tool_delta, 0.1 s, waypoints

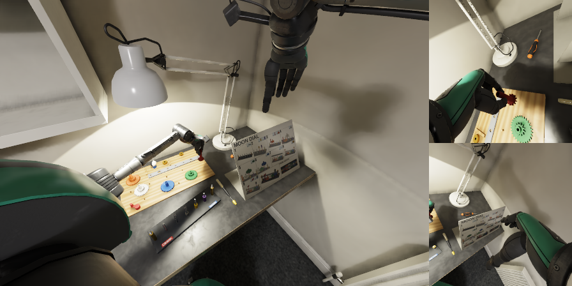R 147 148 369, 0 100 0, 47 0 88, 96, tips 15 -12 123, 21 106 124, 4 106 125, -13 107 122, -28 104 102. L -89 527 588, 1 100 -1, -36 0 -93, 2, tips 15 -34 124, 16 -57 125, 6 -44 64, -10 -41 57, -22 -41 52. Base. Camera 671, -1 62 78, 100 2 0

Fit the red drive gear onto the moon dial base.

R500499500500500500500 L500547468500500528499t502489496i501511496m500500500r500499499l500499499 B500500500
